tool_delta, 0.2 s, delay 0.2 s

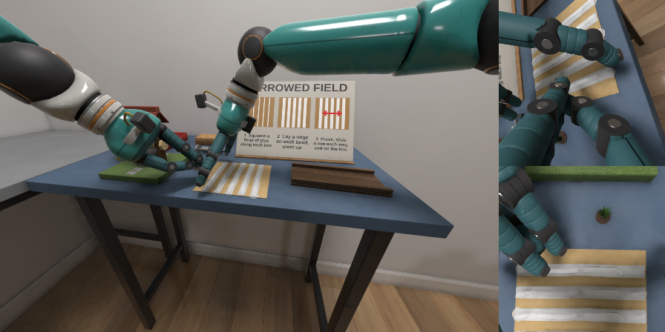R -82 156 358, -42 90 8, 11 -3 99, 126, tips 0 -88 137, 12 87 138, -12 87 138. L -119 149 311, 65 70 30, -36 63 -69, 0, tips 0 -17 141, 12 -20 157, -12 -21 158. Base. Head -5 25. Camera 990, 0 42 91, 100 0 0

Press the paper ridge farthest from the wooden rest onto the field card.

R495506509t500500500i500500500m500501499 L499507508t500482483i500506499m500503500 B500500500
